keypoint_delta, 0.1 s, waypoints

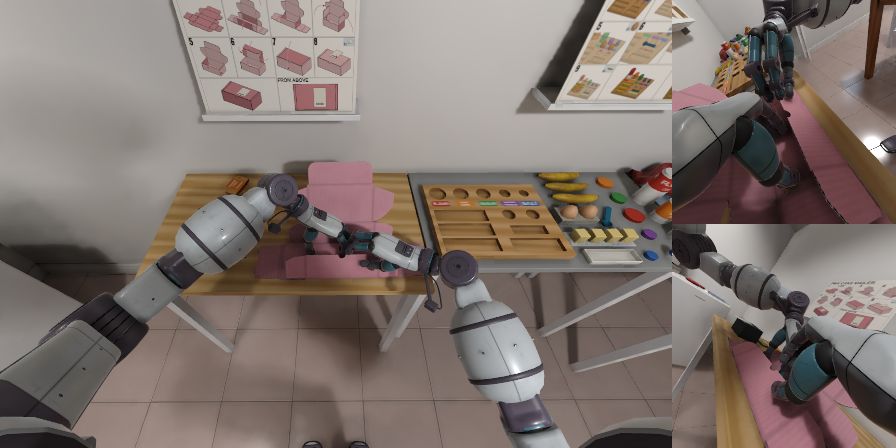R 64 647 395, -59 74 32, -65 -67 35, 37, tips 24 30 153, 30 88 154, 6 88 155. L -27 695 443, 2 100 -10, -100 2 0, 70, tips 22 -13 154, 30 -103 155, 6 -103 154. Base. Head 0 52. Camera 719, 0 79 62, 100 0 0

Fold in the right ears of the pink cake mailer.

R501502507496497501501503496t495503499i500501501m500499499 L497514500507500496498499496t498499500i500500500m501499501 B500500500 E499500
